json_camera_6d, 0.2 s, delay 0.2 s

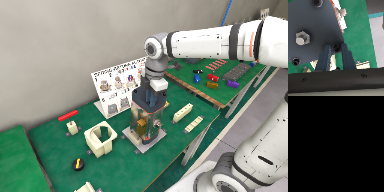R 26 20 614, -9 76 65, 46 61 -65, 20. Base. Camera 1451, 8 -76 -65
{"arm": {"position": [0.026, 0.020, 0.614], "rotation": [0.882, -0.244, 0.402, 0.463, 0.605, -0.648], "gripper": 0.020}, "base": [0.000, 0.000, 0.000]}

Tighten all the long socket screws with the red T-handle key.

{"arm": {"position": [0.023, 0.008, 0.605], "rotation": [0.872, -0.258, 0.417, 0.483, 0.600, -0.638], "gripper": 0.027}, "base": [0.000, 0.000, 0.000]}
